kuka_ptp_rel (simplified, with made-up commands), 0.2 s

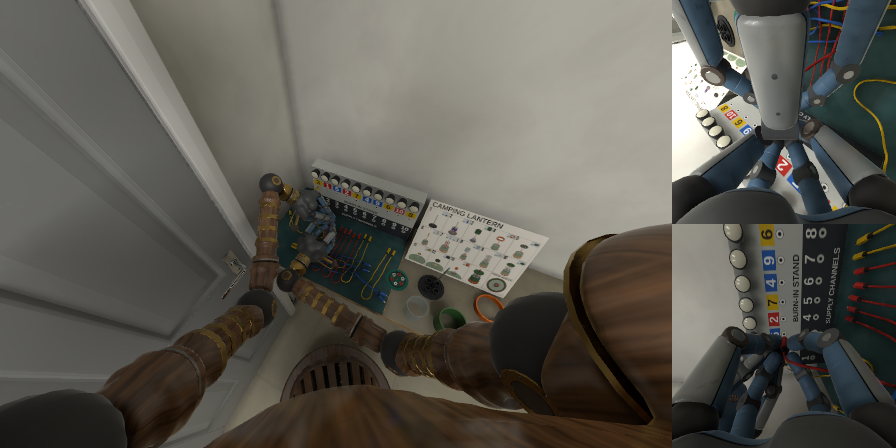R joints -21 4 -25 84 -85 -86 -41, 645 -83 170, 77 -64 -7, 43 59 -68, 19, tips 0 -21 176, 19 0 175, 0 18 175, -18 0 175. L joints -19 27 10 79 43 -102 -55, 680 -93 184, -13 -72 -69, -30 69 -66, 0, tips 0 10 182, 9 -1 184, -1 -8 183, -9 1 183. Torso joints 512. Base. Head -10 54. Camera 108 -13 946, 57 -11 -81, -18 -98 0

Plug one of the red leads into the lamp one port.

R: PTP_REL {A1 0.12, A2 0.07, A3 0.10, A4 -0.09, A5 0.01, A6 0.23, A7 0.01}
R: GRIP(0.0)
R: SET_thumb({thumb_x 0.0, thumb_y 15.3, thumb_z -8.9})
R: SET_index({index_x -22.4, index_y 0.0, index_z -12.8})
R: SET_middle({middle_x 0.0, middle_y -23.0, middle_z -13.7})
R: SET_ring({ring_x 22.9, ring_y 0.1, ring_z -12.8})
